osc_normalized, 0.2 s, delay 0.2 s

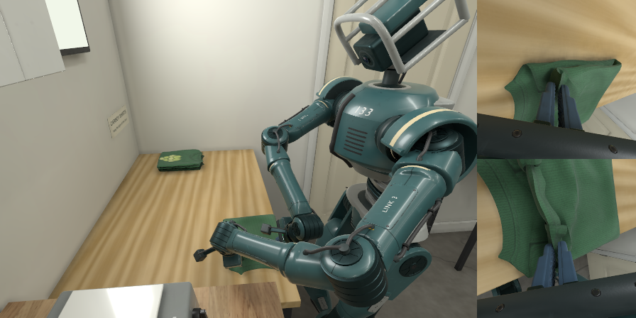R 323 68 847, 21 -55 -81, 4 -82 57, 6. L 460 83 846, -12 -57 -81, 6 -82 57, 7. Base. Camera 483 679 1458, -6 -90 -44, -100 7 -2

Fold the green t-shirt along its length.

[0.000, 0.000, 0.000, -0.005, -0.002, -0.001, 0.90, 0.000, 0.001, -0.007, 0.000, 0.000, 0.000, 0.90, 0.000, 0.000, 0.000]
